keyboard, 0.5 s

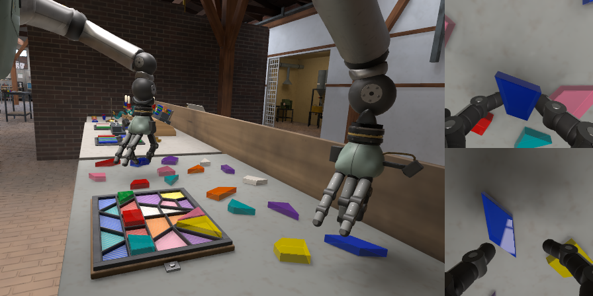R 261 222 512, -3 100 -3, -69 -4 -72, 52, tips 0 -36 145, 23 102 129, 0 34 147, -23 102 129. L -260 233 943, -1 100 -4, 59 4 81, 31, tips 0 26 145, 23 -85 142, 0 -23 146, -23 -84 142. Base. Camera 298, 1 19 98, 100 -5 0

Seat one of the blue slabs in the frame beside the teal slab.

L> d22 r10 s124 e26 l2 x16 thumb 0 -2 -1 index 0 3 1 middle 0 5 -1 ring 0 3 1
